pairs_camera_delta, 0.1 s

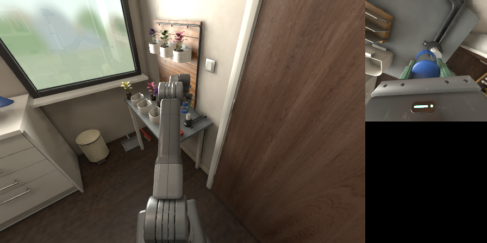R 16 -100 1031, 0 78 62, 95 20 -25, 56. Camera 715, 0 -79 -62

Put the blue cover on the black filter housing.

position x=+26 y=+9 z=-5 rotation rx=-0.4 ry=-1.9 rz=-1.4 grip=-8
